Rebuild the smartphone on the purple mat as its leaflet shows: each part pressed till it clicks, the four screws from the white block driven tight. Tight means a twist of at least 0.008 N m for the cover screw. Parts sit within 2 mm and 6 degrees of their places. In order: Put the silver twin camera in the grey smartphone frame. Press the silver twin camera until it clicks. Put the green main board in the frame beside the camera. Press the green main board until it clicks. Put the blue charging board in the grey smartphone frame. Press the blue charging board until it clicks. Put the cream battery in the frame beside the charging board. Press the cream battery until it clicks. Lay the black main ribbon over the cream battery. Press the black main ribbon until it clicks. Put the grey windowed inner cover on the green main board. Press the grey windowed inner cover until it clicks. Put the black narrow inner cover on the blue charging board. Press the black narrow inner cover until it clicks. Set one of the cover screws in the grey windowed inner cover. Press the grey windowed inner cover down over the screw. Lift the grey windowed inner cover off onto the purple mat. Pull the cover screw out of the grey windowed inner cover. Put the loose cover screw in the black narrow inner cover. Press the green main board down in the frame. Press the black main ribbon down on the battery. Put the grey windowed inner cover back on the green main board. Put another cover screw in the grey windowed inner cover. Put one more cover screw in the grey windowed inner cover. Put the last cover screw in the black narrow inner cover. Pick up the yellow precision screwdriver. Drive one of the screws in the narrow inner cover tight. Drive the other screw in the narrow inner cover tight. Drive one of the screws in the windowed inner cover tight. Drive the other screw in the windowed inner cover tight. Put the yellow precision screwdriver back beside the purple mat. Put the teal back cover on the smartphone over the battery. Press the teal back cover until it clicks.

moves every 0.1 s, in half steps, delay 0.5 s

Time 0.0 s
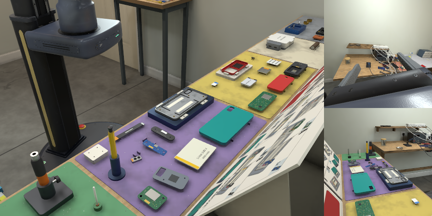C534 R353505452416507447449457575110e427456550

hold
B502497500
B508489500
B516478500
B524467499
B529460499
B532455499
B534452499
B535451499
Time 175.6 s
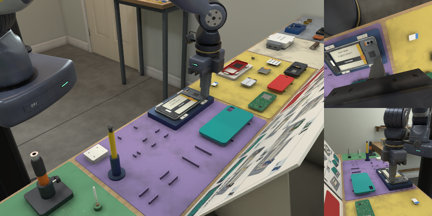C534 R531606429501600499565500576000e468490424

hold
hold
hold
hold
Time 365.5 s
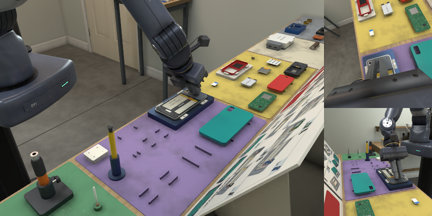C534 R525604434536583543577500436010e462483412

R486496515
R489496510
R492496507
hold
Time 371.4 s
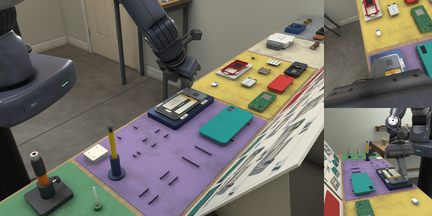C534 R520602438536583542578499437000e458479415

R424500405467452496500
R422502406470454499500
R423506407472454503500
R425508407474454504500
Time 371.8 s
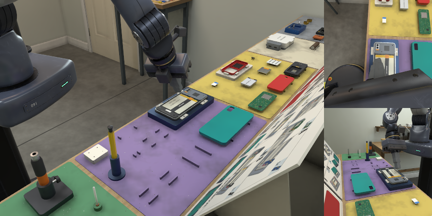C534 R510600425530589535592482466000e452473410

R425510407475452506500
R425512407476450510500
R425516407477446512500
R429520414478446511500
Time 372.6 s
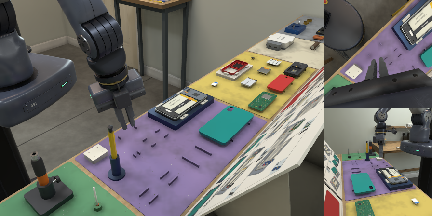C534 R478602384512599511587484546010e438467395

R496500495498496501500
hold
hold
hold
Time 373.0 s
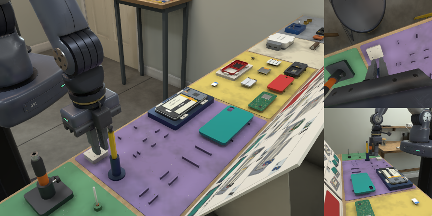C534 R465606368503600501565497576010e437469387

hold
hold
R498502501
R496504501
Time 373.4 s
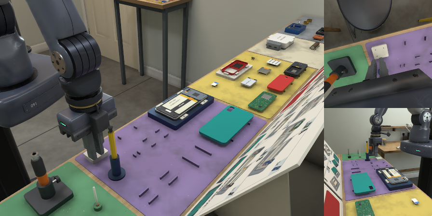C534 R464606366501600499561500579010e437470386

R495508504
R496510506
R495508504
R495506504
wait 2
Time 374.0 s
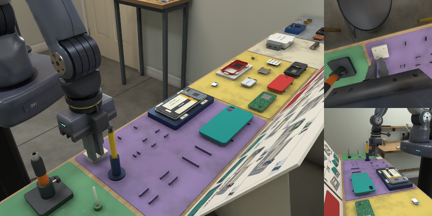C534 R463607367501600499561500579010e437470386

hold
R500500500
R500502500
hold
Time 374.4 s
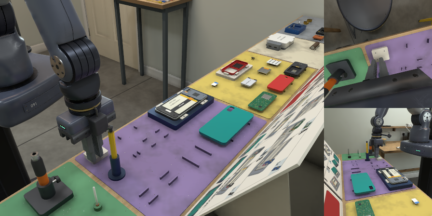C534 R463609368501600499561500579010e438471385

hold
hold
R498500501
hold
R498502501
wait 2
R497500499
R497498499
hold
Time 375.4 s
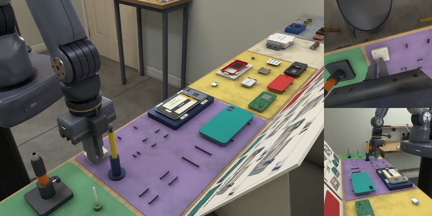C534 R463609368502600499561500579010e438471385

hold
hold
hold
R500500500
hold
R498500501
R498500501
hold
hold
R498500501500500500496
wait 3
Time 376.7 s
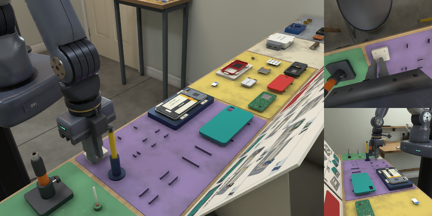C534 R463609367501600499561500579010e438471385

R500500500
hold
hold
R500500500500500500506
hold
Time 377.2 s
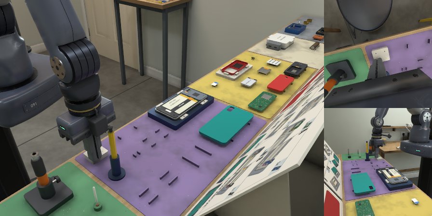C534 R462609367501600499561500579003e438471385

hold
hold
hold
hold
R498500501500500500503
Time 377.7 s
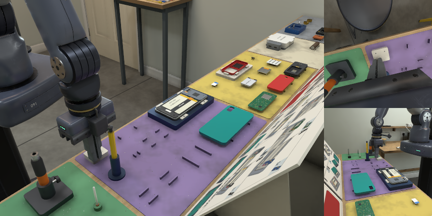C534 R463609367501600499561500579006e438471385

R498500501500500500503
hold
R500500500500500500497
hold
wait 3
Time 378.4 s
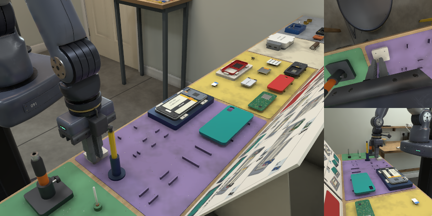C534 R463609367501600499561500579009e438471385

R498500501499500498506
hold
hold
hold
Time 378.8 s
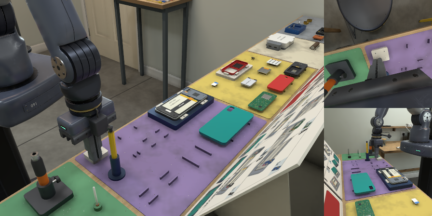C534 R463609368501600499561500579003e439471385

hold
hold
R497500499500500500503
R497500499500500500503
R500500500500500500497
R500500500
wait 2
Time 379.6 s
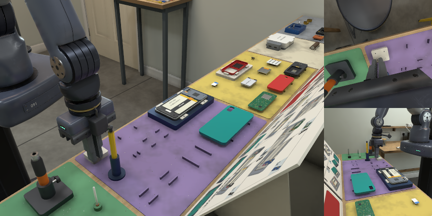C534 R463609368502600499561500579007e438471385

hold
R498480501
R498464501
R498472501
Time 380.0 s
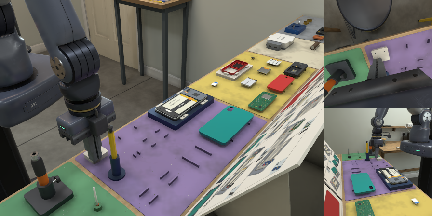C534 R463609367502600499561500579002e438471385

hold
hold
hold
R507496515
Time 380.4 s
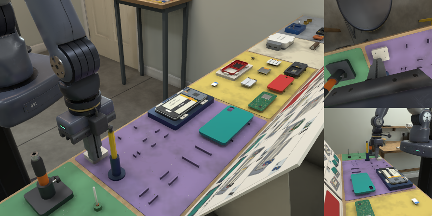C534 R463608367502600499561500579002e437470386

R516492535
R531488563
R548488581500502500500
R559488590
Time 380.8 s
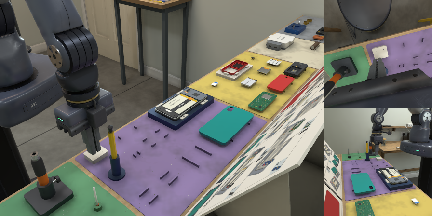C534 R463604368502600499561500579002e435468388

R568488591500502500500
R576490589
R581492585502502499500
R586496581
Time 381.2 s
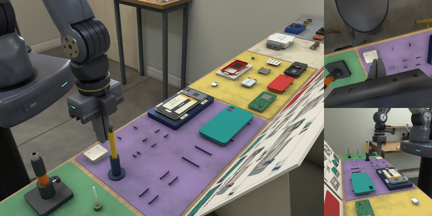C534 R468602378502600499561500579002e436467393

R589498578
R593500572502502499500
R595502565
R602504561
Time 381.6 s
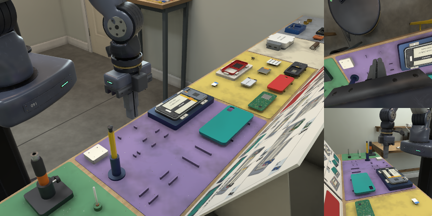C534 R483600398501600498562501578002e442467406

R602506553499502498500
R597510544
R588512536
R564510521
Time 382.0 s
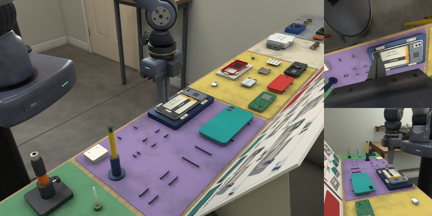C534 R503600415501600499563501577002e451472416

R539508510502502499500
R516504503
R502500499
hold
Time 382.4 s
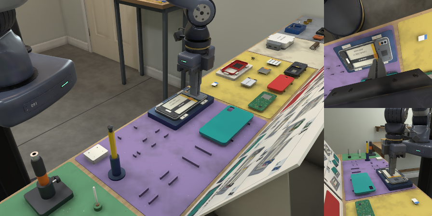C534 R525602426501600498564501577002e463483423

hold
hold
hold
hold
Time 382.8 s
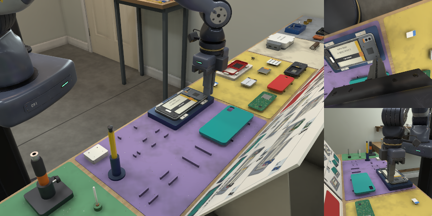C534 R533604429500600499565501576002e468490424

hold
hold
R497496497
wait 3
R496498501
R494500502
R492500501
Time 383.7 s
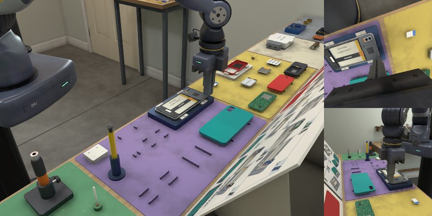C534 R533604428501600499565500576002e468490424

R490498501
R491498503
R492498503
hold
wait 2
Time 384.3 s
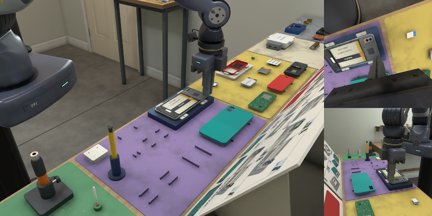C534 R532604429501600499565500576002e468490424

hold
hold
hold
hold
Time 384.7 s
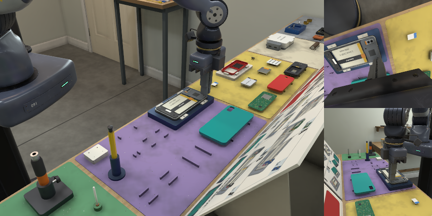C534 R531604429501600499565500576002e467489424

R497500499
R497502499
R497504499
R497504499
R497502499499500498500
hold
R498496501
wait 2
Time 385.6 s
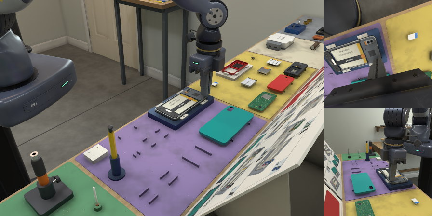C534 R531605429501600499565500576002e468489424

hold
hold
R498498501
hold
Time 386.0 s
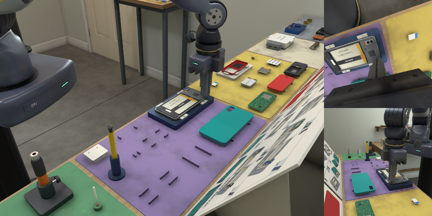C534 R531605429502600498565500576002e468489425

hold
hold
hold
hold
hold
R498498501
hold
hold
hold
hold
hold
R497500499
R496502499
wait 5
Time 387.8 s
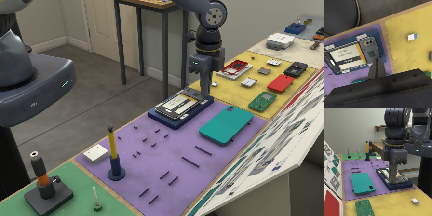C534 R531605430502600498565500576002e468490425

R499498498
hold
hold
hold
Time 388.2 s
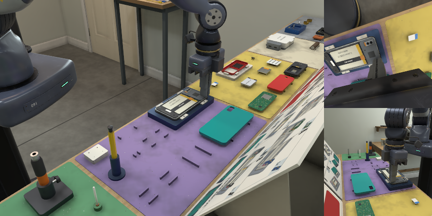C534 R531605430502600498565500576002e468490425

hold
hold
hold
R497500499
R497502499
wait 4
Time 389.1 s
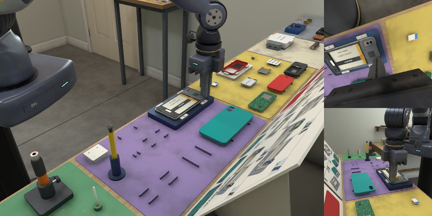C534 R531605430502600498565500576002e468490425

hold
R497498499500500500507
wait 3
R498496501
R498492501
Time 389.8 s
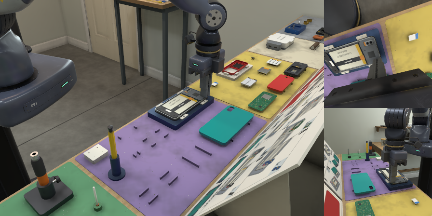C534 R531606430502600498565500576002e468490425

R499490498
R501492496
R501494496
R503494495
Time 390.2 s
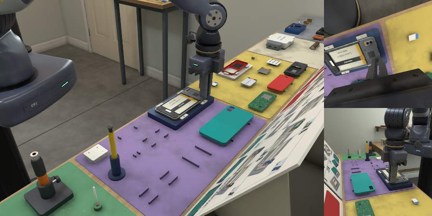C534 R531606430501600498565500576008e468490425

R503494495
R501496496
R501496496
hold
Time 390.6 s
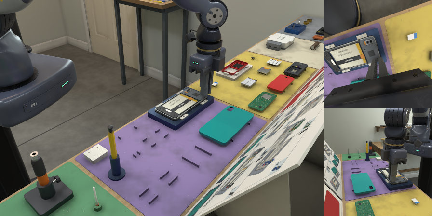C534 R532604429501600498565500576008e468489425

R497498499
hold
hold
hold
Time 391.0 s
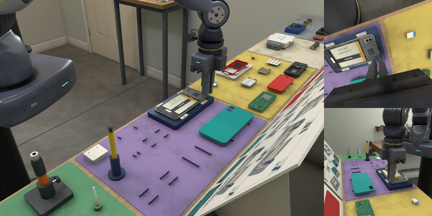C534 R532604429501600498565500576008e468490424

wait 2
R486494496
R470490493500498500500
R442486485500496500500
R418486475502496499500
R402488465502496499500
R397490456500496500500
R396494448498496501500
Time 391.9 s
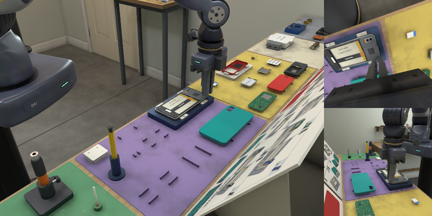C534 R532603428501600498565500576008e467489424

R398498441500496500500
R405500435500496500500
R405502430501496502500
R412506426499496503500
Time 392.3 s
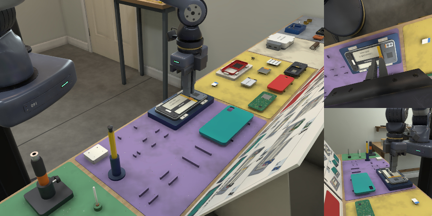C534 R516601423502600499562499578008e459479421

R417508420498496501500
R421510414500496500500
R427512414501496502500
R438514415499496503500
